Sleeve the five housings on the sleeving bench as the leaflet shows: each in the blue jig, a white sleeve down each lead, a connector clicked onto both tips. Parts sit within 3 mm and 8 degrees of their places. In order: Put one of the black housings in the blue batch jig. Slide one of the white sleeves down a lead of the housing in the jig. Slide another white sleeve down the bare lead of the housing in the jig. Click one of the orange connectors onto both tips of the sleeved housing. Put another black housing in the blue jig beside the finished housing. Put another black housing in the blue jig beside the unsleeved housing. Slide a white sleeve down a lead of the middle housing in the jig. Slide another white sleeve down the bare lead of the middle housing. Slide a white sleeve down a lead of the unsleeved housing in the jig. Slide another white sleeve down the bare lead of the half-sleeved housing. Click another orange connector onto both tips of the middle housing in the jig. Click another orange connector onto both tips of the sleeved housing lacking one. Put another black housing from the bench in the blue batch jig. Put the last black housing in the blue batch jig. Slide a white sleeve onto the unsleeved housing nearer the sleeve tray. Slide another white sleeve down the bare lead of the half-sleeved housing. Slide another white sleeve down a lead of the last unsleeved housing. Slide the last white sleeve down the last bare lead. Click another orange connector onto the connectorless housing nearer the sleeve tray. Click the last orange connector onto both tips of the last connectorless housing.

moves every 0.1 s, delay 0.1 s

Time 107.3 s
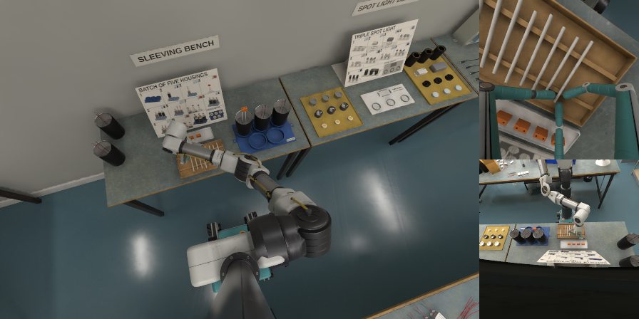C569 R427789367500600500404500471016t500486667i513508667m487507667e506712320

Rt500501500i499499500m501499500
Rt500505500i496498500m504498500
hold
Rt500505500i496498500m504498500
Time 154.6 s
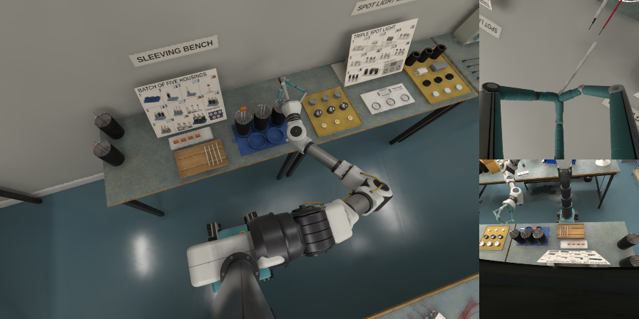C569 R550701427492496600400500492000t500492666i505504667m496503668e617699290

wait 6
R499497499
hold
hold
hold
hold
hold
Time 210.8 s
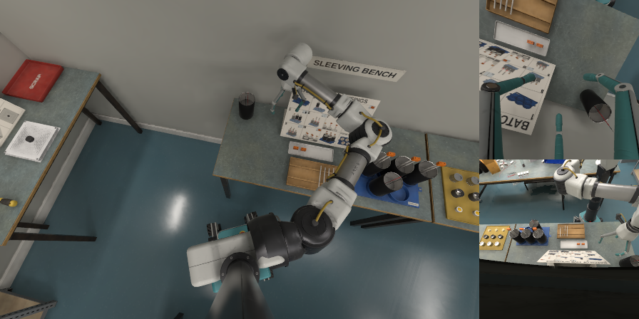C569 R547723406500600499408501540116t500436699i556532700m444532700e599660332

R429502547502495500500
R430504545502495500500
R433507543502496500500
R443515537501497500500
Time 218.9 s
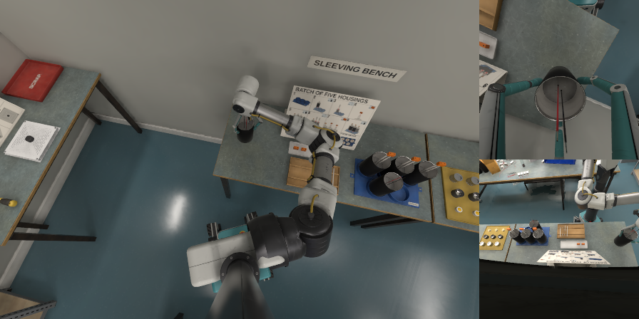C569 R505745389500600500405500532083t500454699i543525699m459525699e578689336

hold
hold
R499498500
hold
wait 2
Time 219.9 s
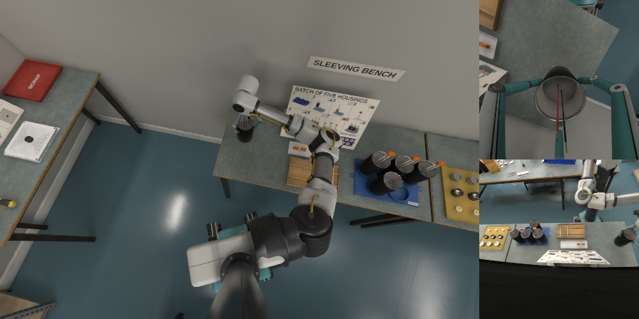C569 R505746390500600500405500532083t500454699i543525699m459525699e578689336

B493485465
B490480454
B487476444
R502498499 B485472435
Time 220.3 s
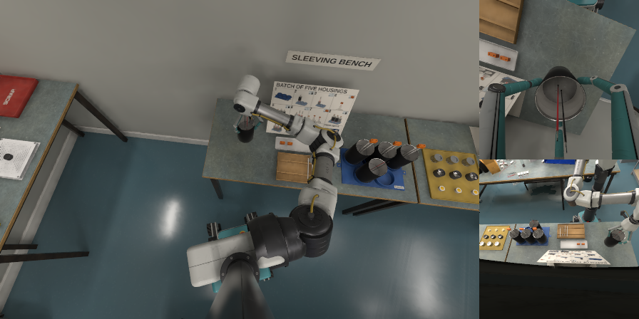C569 R507746390500600500405500532083t500454699i543525699m459525699e577689338

B483470428
B482469423
B481468420
B481468420
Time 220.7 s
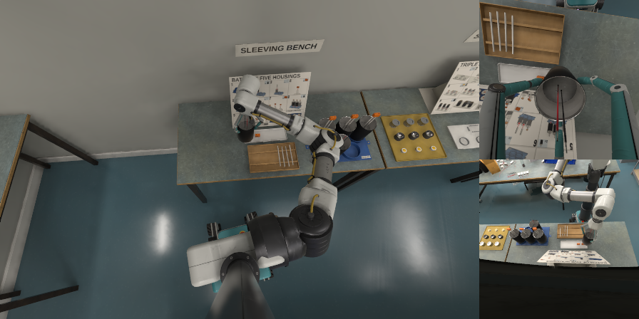C569 R506746390500600500405500532083t500454699i543525699m459525699e574689338

B482468421
B483469424
B484471430
B485474437
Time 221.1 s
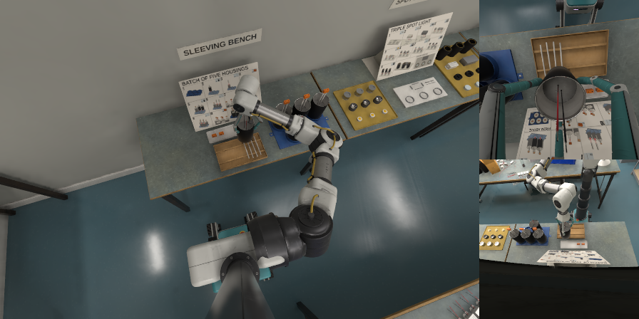C569 R504746390500600500405500532083t500454699i543525699m459525699e573689338

Ri471485495m529486494 B488478446
B490482456
B493486468
B496491480
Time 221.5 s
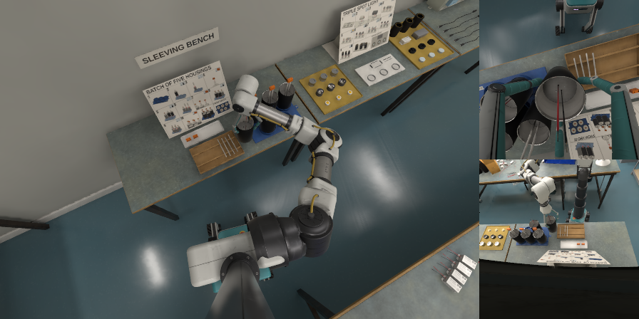C569 R503745390499600500405500532083t500454699i543525699m459525699e573689337

hold
hold
hold
hold
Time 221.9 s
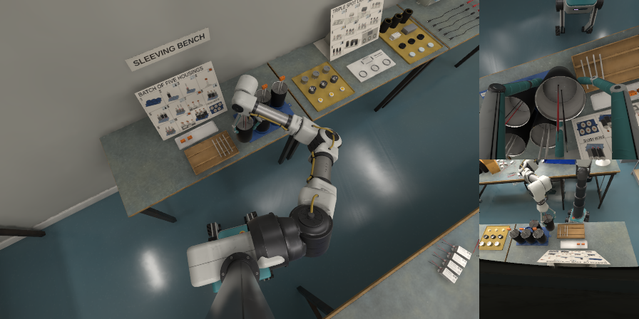C569 R503745390500600500405500532083t500455699i543525699m459525699e576689336

hold
hold
R507498496500503500500
R515498493500506500500
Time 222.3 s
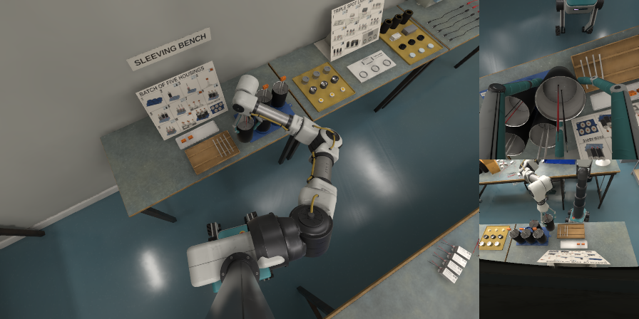C569 R505745390500600500405500532083t500455699i543525699m459525699e577689336

R531498486500513500500
R545498480500519500500
R560498474500525500500
R569497470500528500500
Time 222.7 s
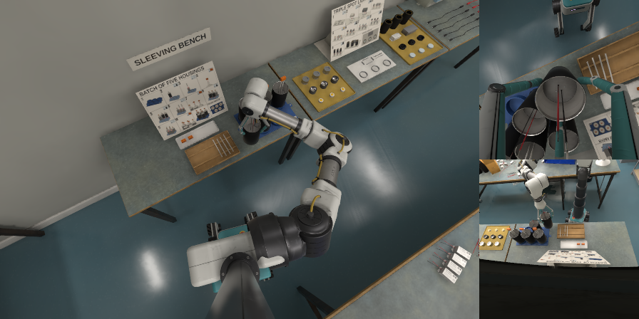C569 R516745385500600500411500546083t500455699i543525699m459525699e586689332

R575498468500531500500
R577498467500532499500
R577498467499532499500
R575497468499532499500
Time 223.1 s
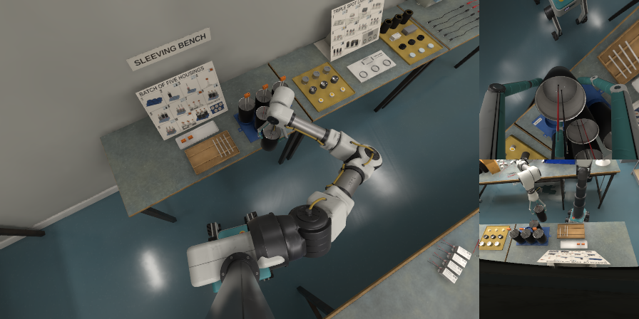C569 R540746375500600501433499575083t500455699i543525699m459525699e607685317

R568497476499532500500
R557497487500532500500
R538497509500532500500
R519498531500532499500
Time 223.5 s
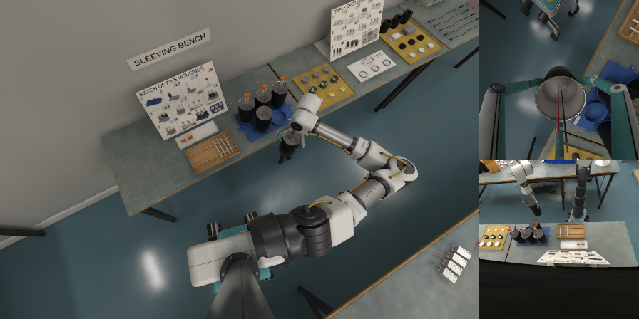C569 R562745369499600500466500594083t500455699i543525699m459525699e623672301

R500498554499532499500i470486494m528484494e473524533
R487498569500532499500
R479498577500532499500
R476498578501532499500
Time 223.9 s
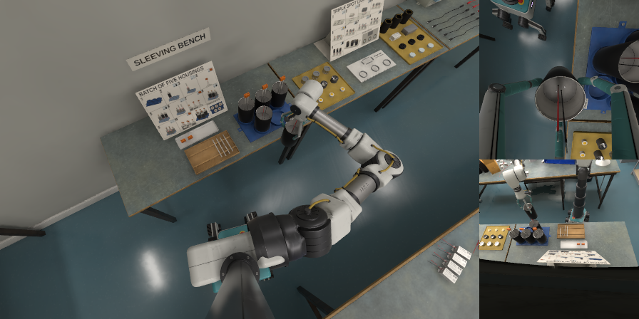C569 R563745387500600499503501600083t500455699i542526699m458525699e616677308

R476499576501531499500
R478499573501530499500
R481501562501525499500i471484494m529486494
R485503549502520499500
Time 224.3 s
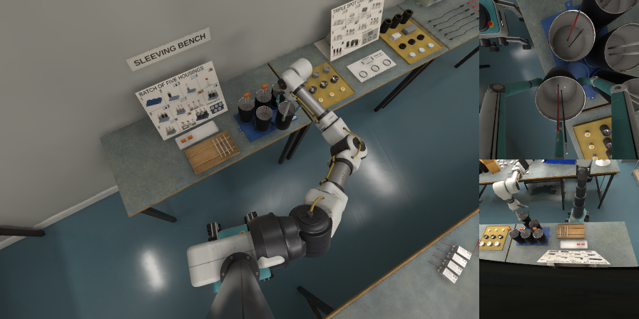C569 R556746412499600498538502592083t500455699i542526699m458525699e595685327

R490505530502513499500
R495504516502507499500
hold
R499500501
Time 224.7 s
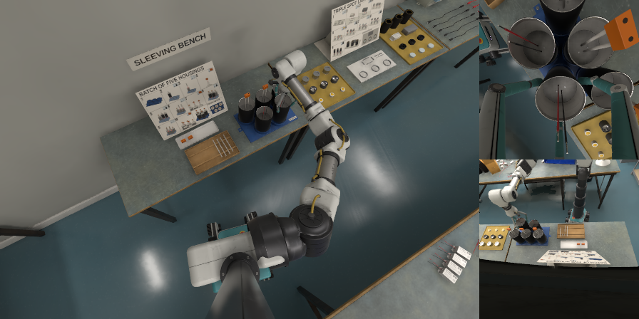C569 R554748423500600499552501586083t500455699i543526699m459525699e582684335

hold
hold
R499498498501500500500
hold
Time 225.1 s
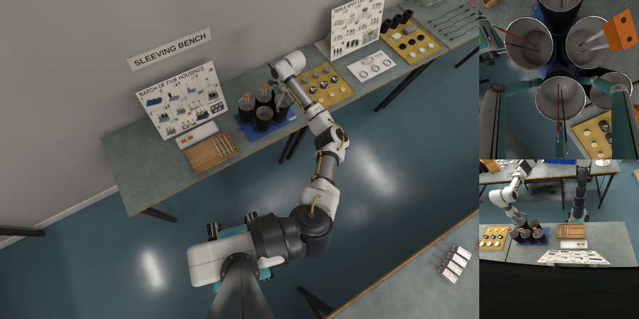C569 R553748423500600500552500586083t500455699i543526699m459525699e581685336

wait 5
R500497498
hold
hold
R499501497
R498505497
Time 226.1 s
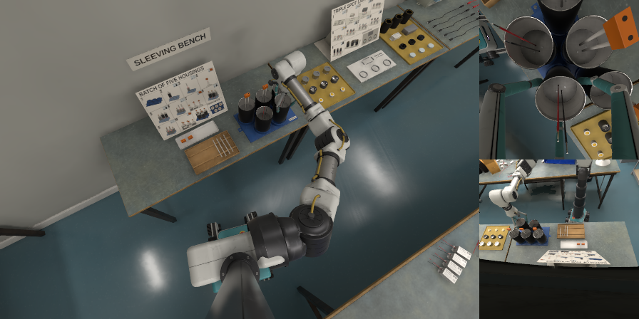C569 R554749423500600500552500585083t500455699i543526699m459525699e582685335

R498513497
R498518498
R499518498
R499513498
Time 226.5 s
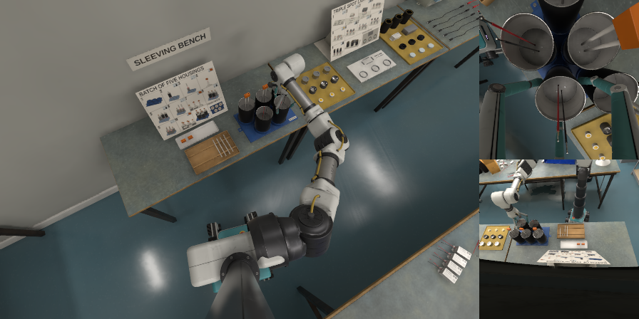C569 R553753423500600500552500585083t500455699i543526699m459525699e582687335

hold
R499501498
hold
hold
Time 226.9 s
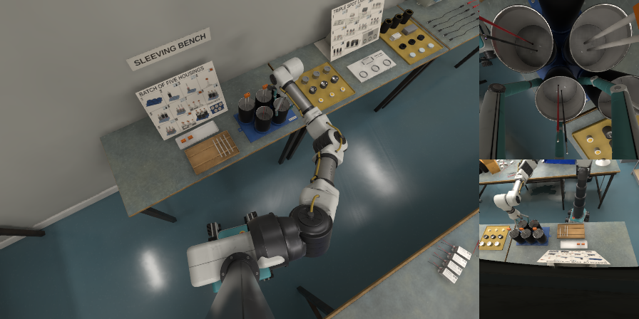C569 R553757423500600500552500585083t500455699i542525699m459525699e581688334

hold
Rt500510499i485492498m515493498
Rt500501500i500500501m500500501
Rt500499501i501500500m499500500
Rt500498501i501501500m499501500
Rt500498501i501501500m499501500
Rt500498500i502501500m499501500
Rt500491500i507504500m494503500
Rt500488500i510505500m490505500
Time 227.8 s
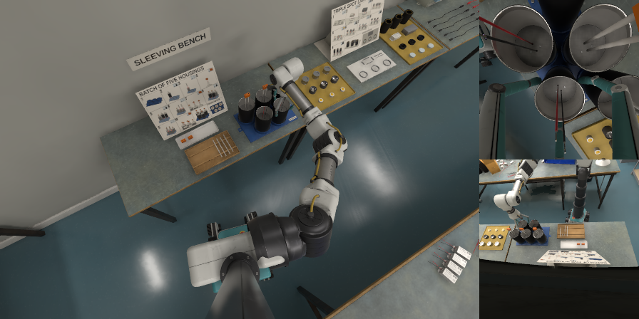C569 R553757423500600500552500585089t500451700i545527700m456527700e581688334

Rt500491500i507503500m493503500
Ri502500500m498501500
Ri499499500
hold
Rt500501500
hold
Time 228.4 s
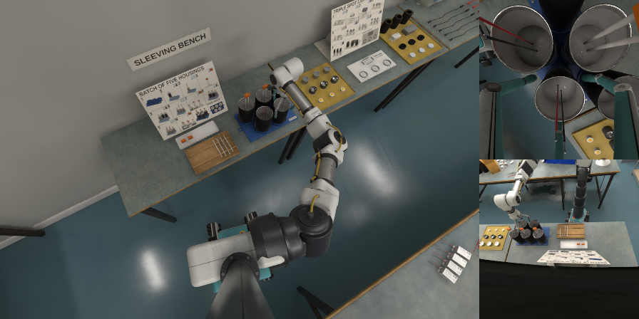C569 R553757423500600500552500585108t500440700i553530700m448531700e581688334

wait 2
R500494498
R500487498e502492503
R499474499500498500500
R499461499500496500500t500502500i498499500m502499500
R499447499500491500500t500508500i493496500m506496500
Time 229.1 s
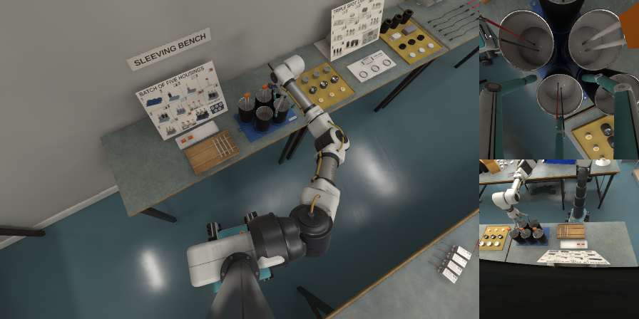C569 R553752423500600500551500586108t500440700i553530700m448531700e582686335

R499436498500485500500t500511500i490494500m509494500
R498429498500478500500t500511500i490494500m510494500
R496427497500473500500t500512494i490494498m510494498e501465512
R487434494499470500500t500512484i490494487m510494487e503460509
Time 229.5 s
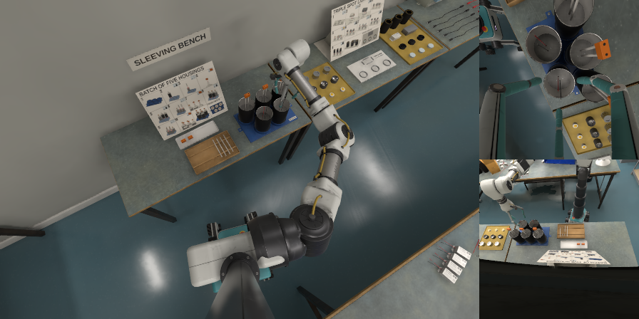C569 R553731423500600501534499594082t500453699i542524700m458524700e584679337

R476445489499468500500t500512475i490494479m510494478e505456508
R460462482499468500500t500512475i490494472m510494472e503463506
R448477476500468500500t500511485i491495481m509495481e500473505
R436489471500468500500t500510494i491495490m509495491e493481507
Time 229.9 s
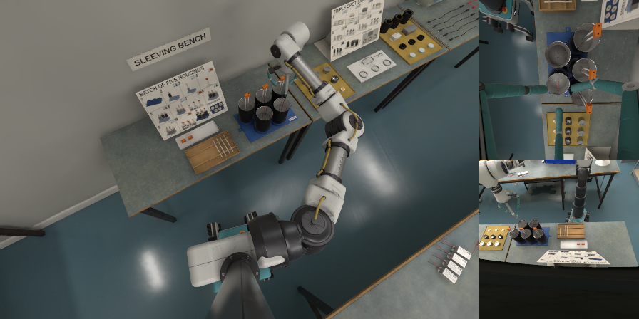C569 R544714420500600500498500600046t500471670i526515672m474515672e585665340

R430495470500468500500t500510499i492496498m508496498e487488508
R428498468499468500500t500505500i491495500m509495500
R427499468499468500500t500505500i496498500m504497500e475494512
R427499468499469501500t500500501i500499500m500499500e474491512
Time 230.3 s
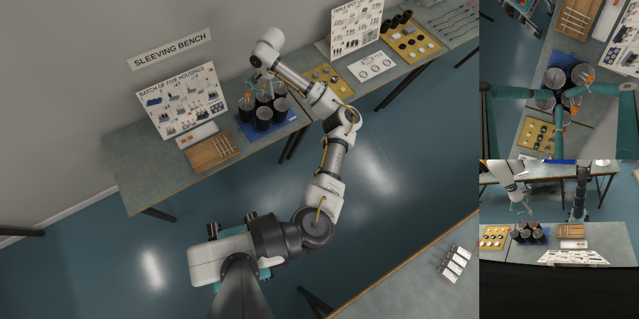C569 R522713410501600500461500592023t500482667i515509667m485509668e582660342

R427498469500469501500t500504498i497498498m503498498e471491512
R428499468500468501500t500502500i498499500m502499500
R429500469500468500500t500503498i496498498m504498498
R434508471500468500500t500507497i492496496m508496496
